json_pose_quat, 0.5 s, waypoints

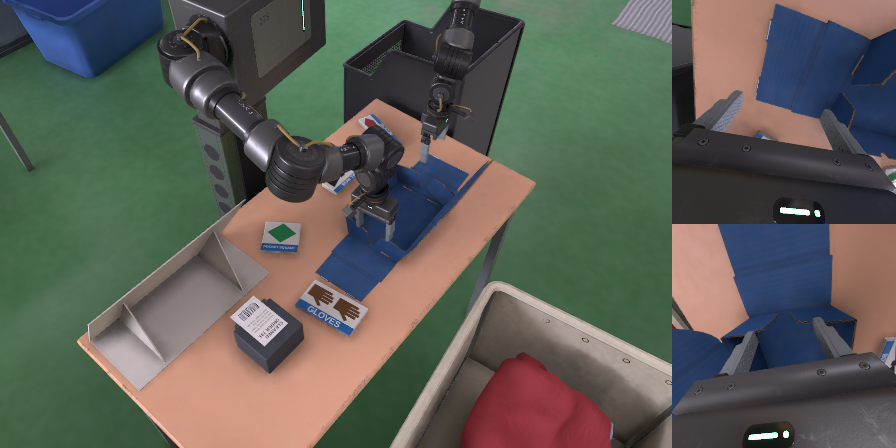R 494 -136 90, 5 -1 -100, -100 0 -5, 78. L 470 220 83, 1 -5 -100, 3 -100 5, 109. Base. Camera 935 -927 1252, -36 51 -78, 82 57 -1
{"right": {"position": [0.494, -0.136, 0.090], "rotation": [0.014, -0.705, 0.709, -0.020], "gripper": 0.078}, "left": {"position": [0.470, 0.220, 0.083], "rotation": [0.026, 0.999, 0.017, 0.007], "gripper": 0.109}, "base": [0.000, 0.000, 0.000]}

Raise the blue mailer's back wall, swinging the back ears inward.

{"right": {"position": [0.497, -0.138, 0.071], "rotation": [-0.001, -0.706, 0.708, -0.001], "gripper": 0.079}, "left": {"position": [0.487, 0.167, 0.123], "rotation": [0.018, 0.956, 0.292, 0.004]}}
